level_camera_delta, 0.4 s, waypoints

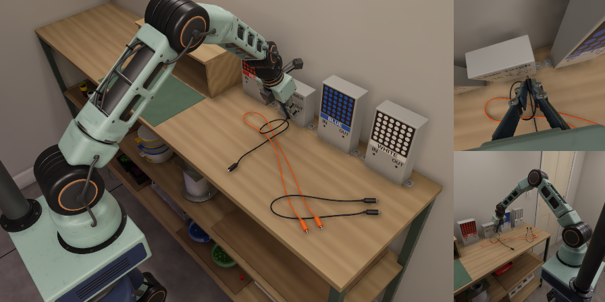R 132 798 1003, 31 91 27, 65 0 -76, 12. Base. Camera 876, -6 69 73, 100 8 0

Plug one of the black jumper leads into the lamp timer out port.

R509499507500500500488 B500500500
